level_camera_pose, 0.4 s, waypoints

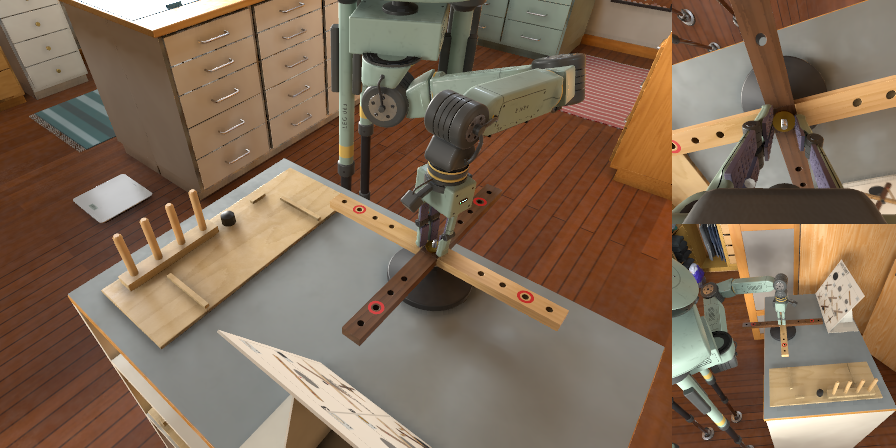R 166 583 594, 0 100 0, 56 0 -83, 27. Base. Camera 685, -2 67 74, 100 2 0
R542646398500600500556500417027 B500500500

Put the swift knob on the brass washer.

R542646398500600500556500417042
